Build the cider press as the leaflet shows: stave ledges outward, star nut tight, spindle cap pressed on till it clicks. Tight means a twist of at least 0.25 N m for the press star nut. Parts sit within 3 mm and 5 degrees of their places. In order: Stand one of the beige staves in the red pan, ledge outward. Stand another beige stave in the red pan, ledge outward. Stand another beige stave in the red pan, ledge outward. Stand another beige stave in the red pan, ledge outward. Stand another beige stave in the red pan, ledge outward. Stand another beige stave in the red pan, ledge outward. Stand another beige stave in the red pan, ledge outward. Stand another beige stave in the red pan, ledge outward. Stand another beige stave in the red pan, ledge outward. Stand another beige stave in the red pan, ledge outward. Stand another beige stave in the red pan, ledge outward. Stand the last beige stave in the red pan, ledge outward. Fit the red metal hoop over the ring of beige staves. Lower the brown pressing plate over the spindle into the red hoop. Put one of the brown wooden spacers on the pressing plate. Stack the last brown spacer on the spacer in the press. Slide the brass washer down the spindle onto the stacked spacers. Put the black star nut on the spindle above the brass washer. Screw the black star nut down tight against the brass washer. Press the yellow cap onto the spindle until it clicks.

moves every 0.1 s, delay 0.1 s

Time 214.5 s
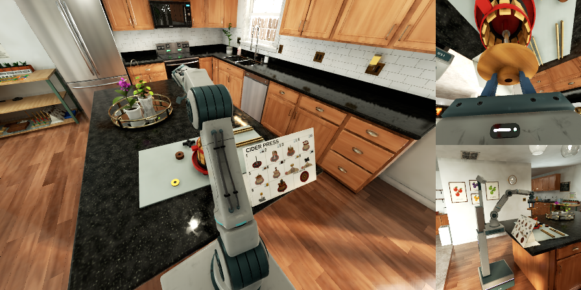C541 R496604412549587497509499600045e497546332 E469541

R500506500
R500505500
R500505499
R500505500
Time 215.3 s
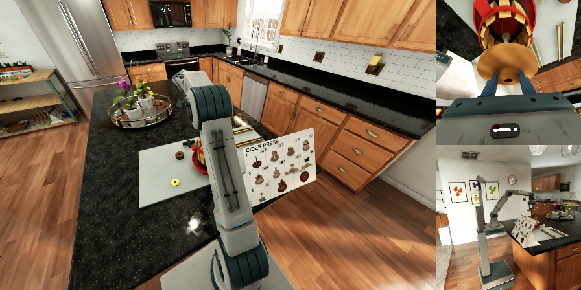C541 R496608412549587497509498600045e497546332 E469541

R500510500
R500521500
R500531500
R500534499
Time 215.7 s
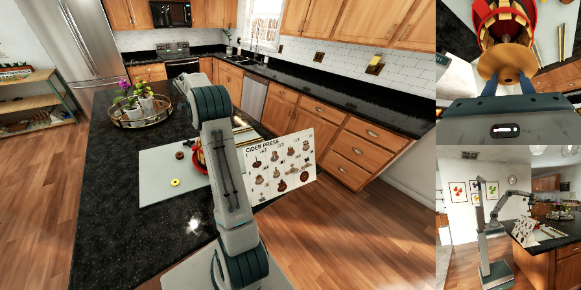C541 R496614412549587497509498600045e497547333 E469541

R500536499
R499537500
R499537500
R500535499
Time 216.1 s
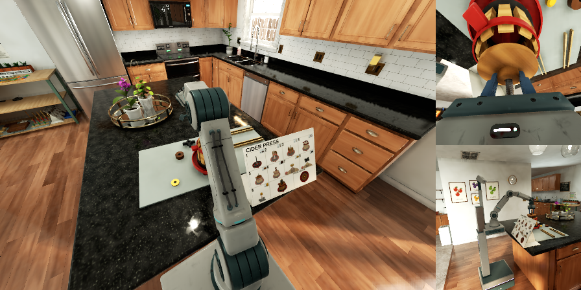C541 R495630412549587497509498600045e495551337 E469541

R500528499
R500520499
R500513499
R500507499
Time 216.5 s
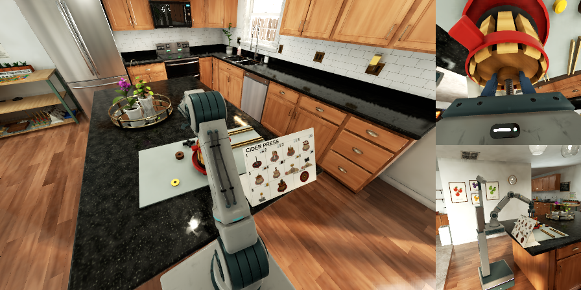C541 R496641412549587497509498600045e494553339 E469541

R499502499
hold
hold
R500499500
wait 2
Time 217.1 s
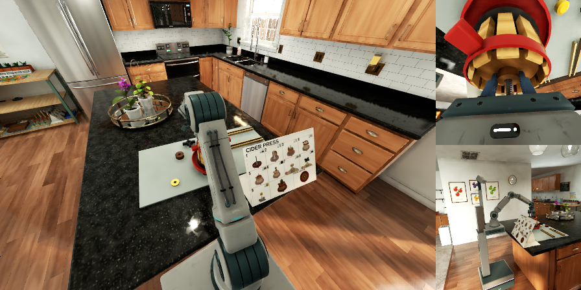C541 R496642412549587497509498600045e494554340 E469541

hold
R500500500500500500517
hold
hold
hold
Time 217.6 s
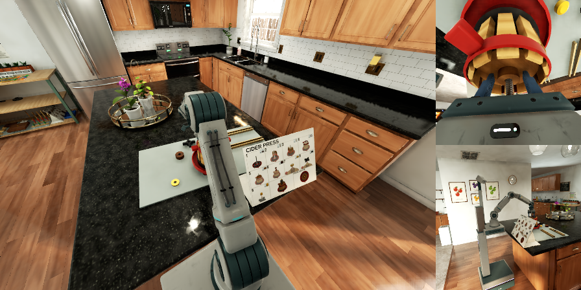C541 R495642412549587497509498600062e494554340 E469541

R499497500
R496489500500501501500
R493483503500504503500
R490482509501510506500
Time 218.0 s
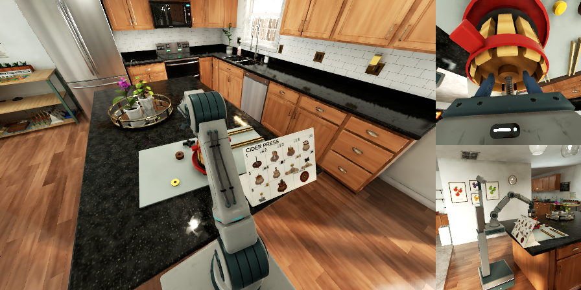C541 R494638413547588496512499599062e495553339 E469541

R488484517502517510512
R486488524504524513500
R486492528506529515500
R487496530508530516500
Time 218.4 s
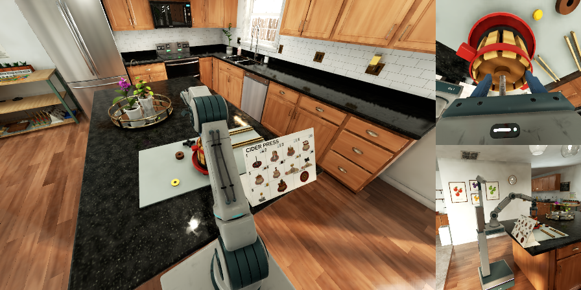C541 R487632423524596489549498587074e497560346 E469541

R489499532509530515500
R491502532511530514500
R492505533513530513500
R494507532515530511500
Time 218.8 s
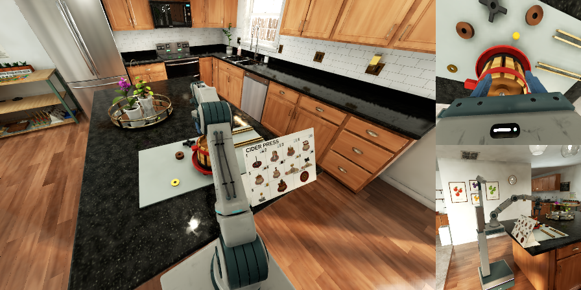C541 R484633435504600497579499562074e501566352 E469541

R495508532516530509500
R495511532517530508500
R496513531517530506500
R496515530518530503500
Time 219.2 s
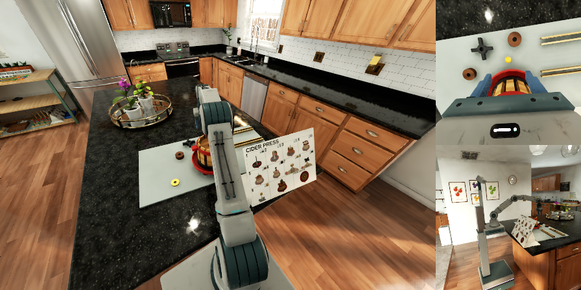C541 R482637449496598521598500521074e500565352 E469541

R497518529519530501500
R498521527519530499500
R500523525518530497500
R500525524518530495500
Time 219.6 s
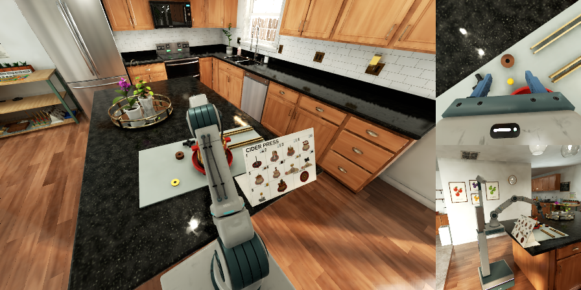C541 R481645461511589545597499476074e487570351 E469541

R501529523517529494500
R502534521516528492500
R503537516514525492500
R501535510509516493500
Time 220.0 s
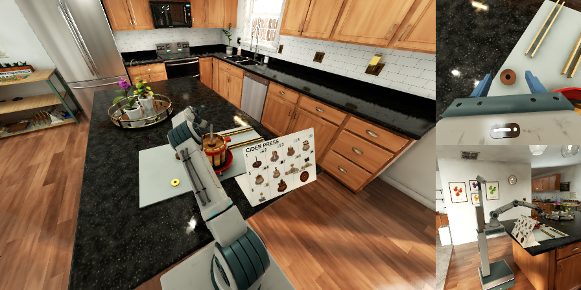C541 R482659470539575552579501439074e471593354 E469541

R502526504505508496500
R502512501502503498500
R500503500501501499500
hold
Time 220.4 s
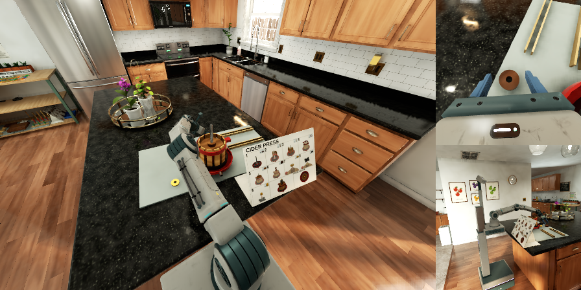C541 R482666471546572552574501433074e469603356 E469541

hold
R502509501
R503517502
R502519502
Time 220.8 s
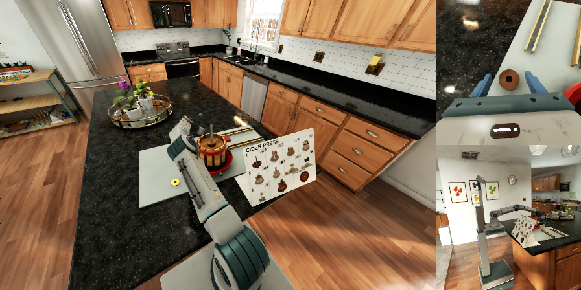C541 R483670471547571552575500433074e470605357 E469541

R500515501
R500512499
R500509500
R500506500
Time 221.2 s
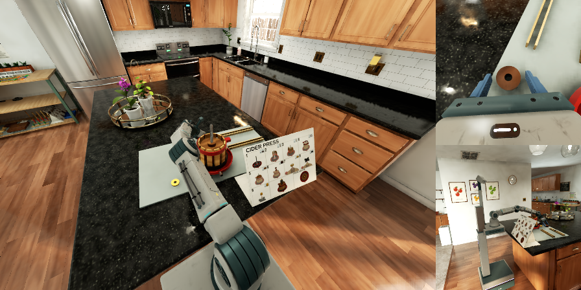C541 R483676472547571552575500433074e470609357 E469541

R501503500
hold
R500500500
R500500500500500500460
R500500500500500500460
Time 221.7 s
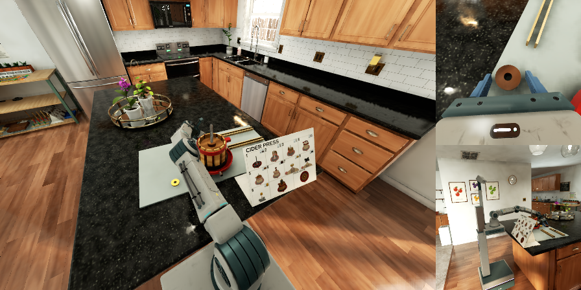C541 R483676472546571552575500433069e470609358 E469541

R500500500500500500460
R500500500500500500490
R500500500500500500490
R500500500500500500490
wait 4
R500487500
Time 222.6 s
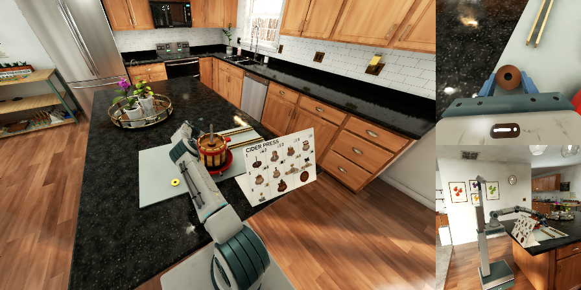C541 R483676472546571552575500433053e470610358 E469541

R501473499
R502456497500498500500
R504446495500497500500
R506440492500497500500
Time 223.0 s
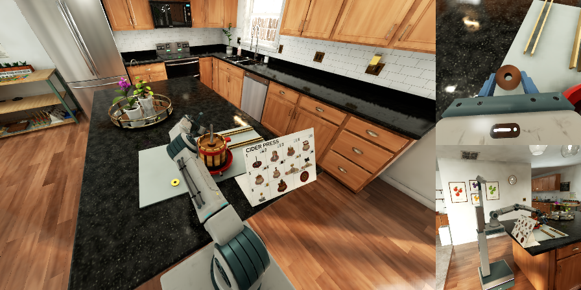C541 R484656470545571554577501436053e469596354 E469541

R510439489500497500500
R511439486500496500500
R510439484500496500500
R510440481500497500500
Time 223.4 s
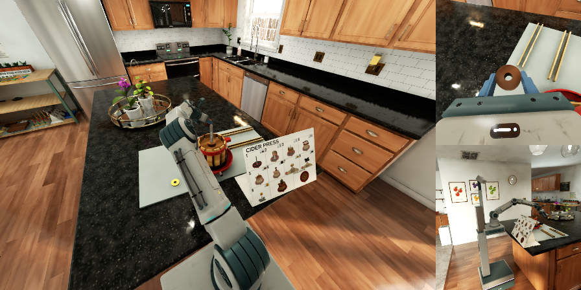C541 R488633465542571557580501440053e471575346 E469541

R511442478500498500500
R510443474500498499500
R510445470
R508449465
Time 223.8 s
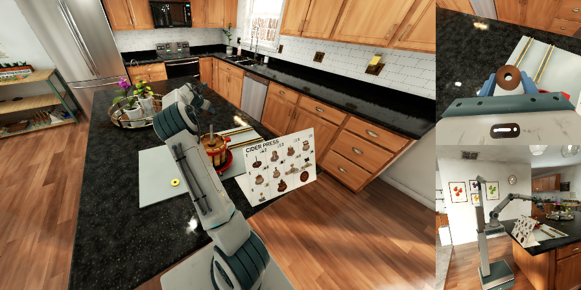C541 R492609454540571558582501443053e475557333 E469541

R507455460
R506465456
R504476453
R503490451
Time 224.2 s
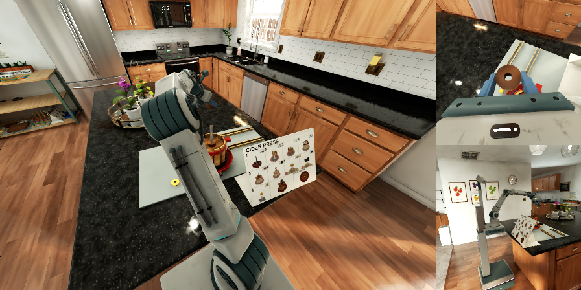C541 R495594435540571558582501443053e480542314 E469541

R502501451
R501513456
R501521463
R501525476499501500500
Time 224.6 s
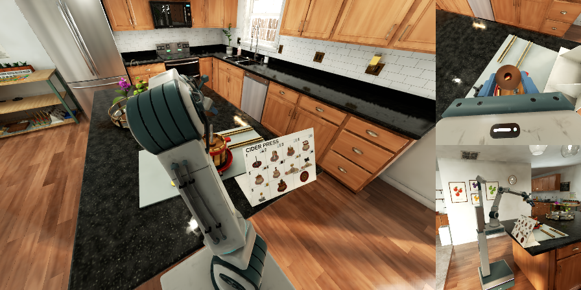C541 R496598416540571558582501442053e484534298 E469541

R500524487
R500515495
hold
R500500499
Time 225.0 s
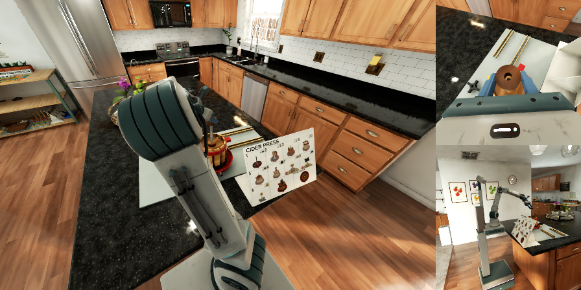C541 R496604413541571557581500442053e483534297 E469541

hold
hold
R499503500
R499506500501499500500
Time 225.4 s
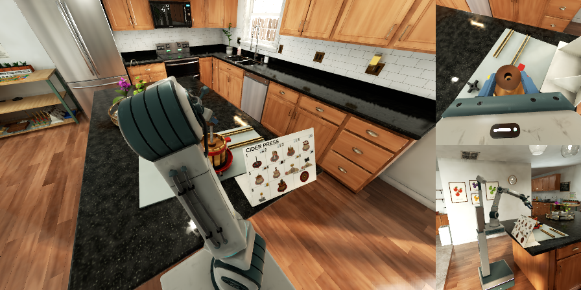C541 R495605413540571557581501442053e483534297 E469541

R499508500
R500509499
R500510500
R500512500
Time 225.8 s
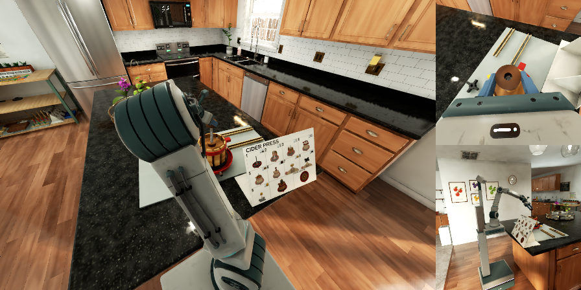C541 R495609413540571558582501442053e481535297 E469541

R499518499
R499523499
R499529499
R499534499
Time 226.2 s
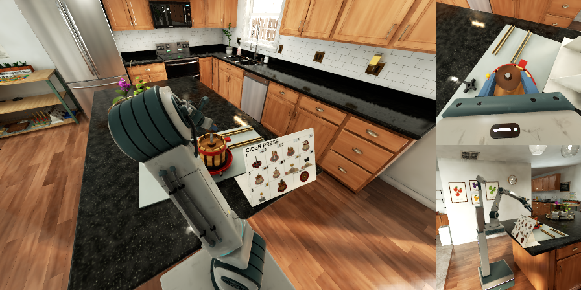C541 R495618413540571558582501442053e476538300 E469541

R499536499
R500534499
R499527499
R499520499
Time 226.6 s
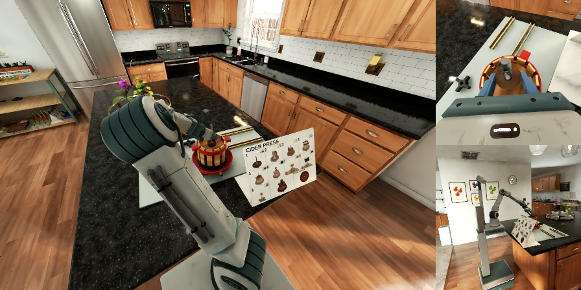C541 R495632413540571558582501442053e468544304 E469541

R499513499
R499507499
R499503499
hold
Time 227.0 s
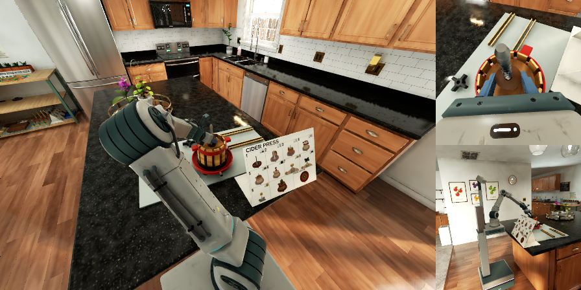C541 R495636413540571558582501442053e466546306 E469541

hold
R500500500
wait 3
R500500500500500500515
hold
hold
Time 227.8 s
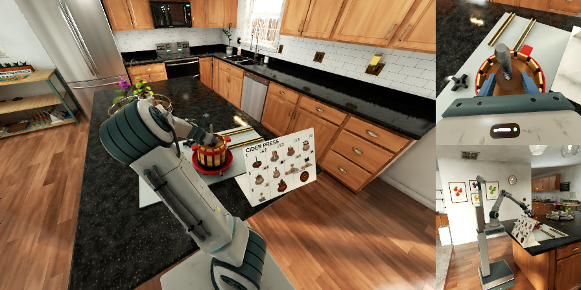C541 R495636413540571558582501442067e466546306 E469541

hold
R499497499
R497489495
R495482492
R495480492
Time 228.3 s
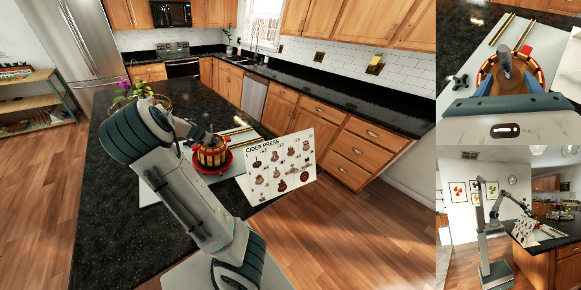C541 R494633412540571558582501442068e468544302 E469541

R491483494498500501500
R482487495496500503500
R472492496494500505506
R459499501491499507500
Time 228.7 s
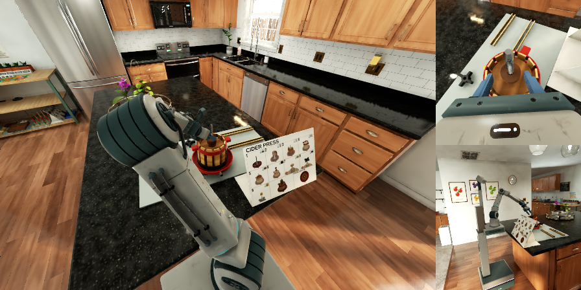C541 R486626409537575554582501443074e473540300 E469541

R450505508488499508500
R446512515485499509500
R446520520484499510500
R450529521483499512500
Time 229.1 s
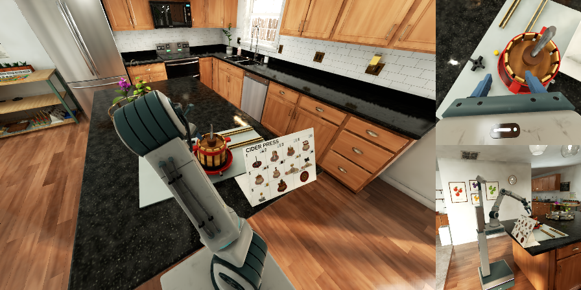C541 R467629413527587541582501443074e472546314 E469541

R455537520482498513500
R461544517481498513500
R467550514482498512500
R475554510484499511500
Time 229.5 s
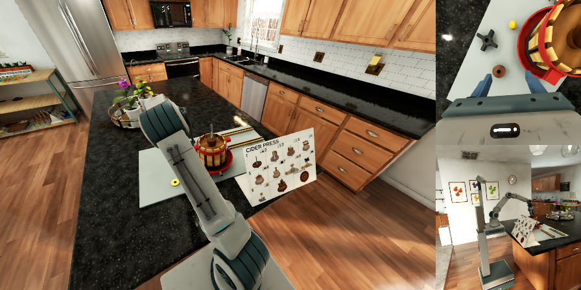C541 R447648422509599513584500446074e470563335 E469541

R483551506488499509500
R491542503493500505500
R496529501
R499514500500500501500
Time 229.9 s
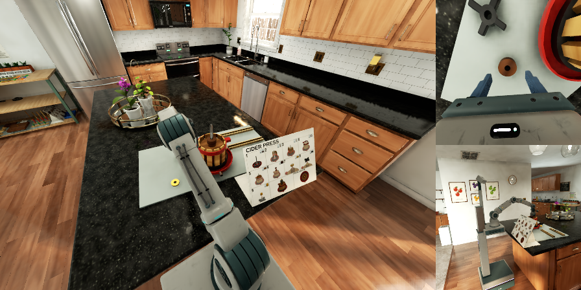C541 R442665423501600501584500446074e470576346 E469541

R501504500
hold
hold
R500509501
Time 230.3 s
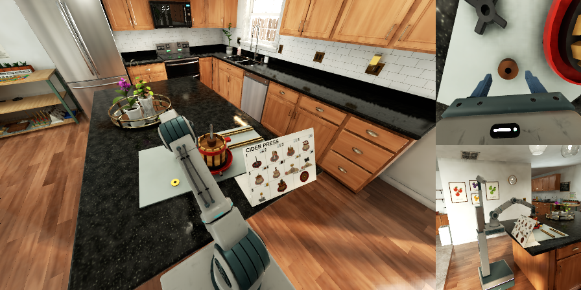C541 R442667423500600501584501446074e470576346 E469541

R501517501
R501519501
R500515500
R500512500
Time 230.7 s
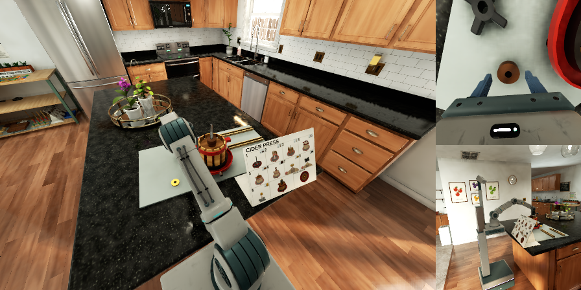C541 R442673424500600501584501446074e470580347 E469541

R500509500
R500506500
hold
R500501500
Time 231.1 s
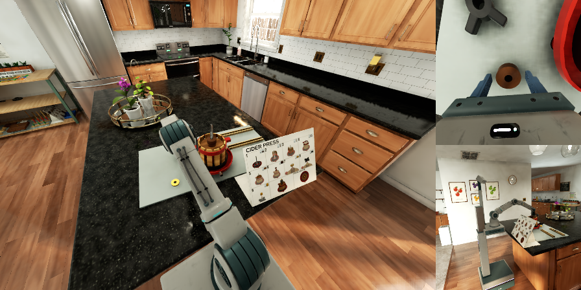C541 R442677424500600501584501446074e469581348 E469541

R500500500500500501460
R500500500500500501460
R500500500500500500460
R500500500500500500490
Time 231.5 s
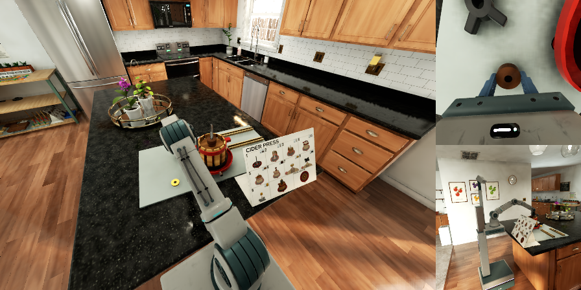C541 R442677424499600501584501446050e469581348 E469541

R500500500500500500490
R501500500500500500490
hold
R500500500
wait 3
R501487500
R502471499
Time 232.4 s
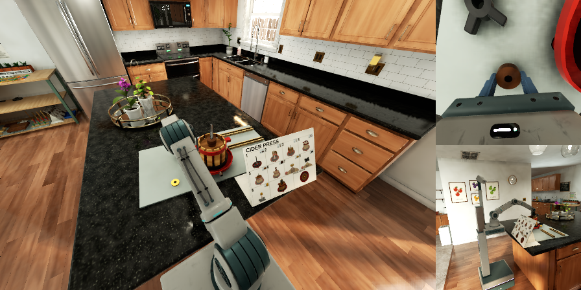C541 R442676424499600501584501446050e470580348 E469541

R508454498500499500500
R516444497500498500500
R525439497499497500500
R530439495499496499500
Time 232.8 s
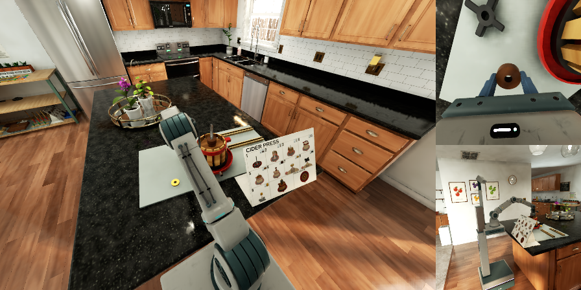C541 R447656423499600502585502448050e476567343 E469541

R533441494500495499500
R535443494500495500500
R538445493499495500500
R540446492499495500500
